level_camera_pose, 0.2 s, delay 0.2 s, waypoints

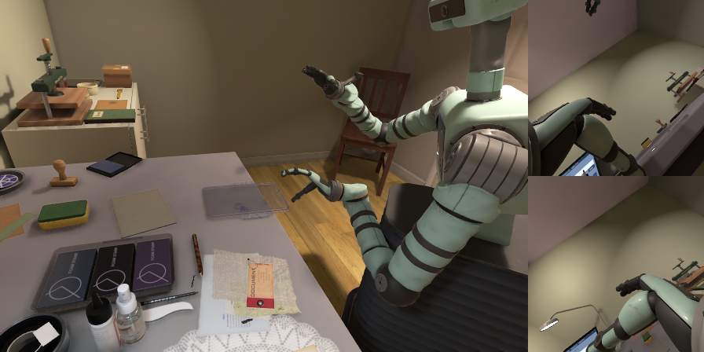R 181 142 867, -23 -15 -96, -88 -39 27, 81, tips 13 -10 103, 18 89 104, 3 90 105. L 113 431 718, -91 41 -5, 41 91 3, 81, tips 13 11 103, 18 -89 104, 3 -90 105. Camera 480, 4 49 87, 100 -8 0
R545535467477485404412461527081t500500500i500500500m500500500 L528608429409541495541591503081t500500500i500500500m500500500

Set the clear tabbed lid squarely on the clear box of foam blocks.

R545535467477486404412461527081 L529614429407537495537593502081t501501499
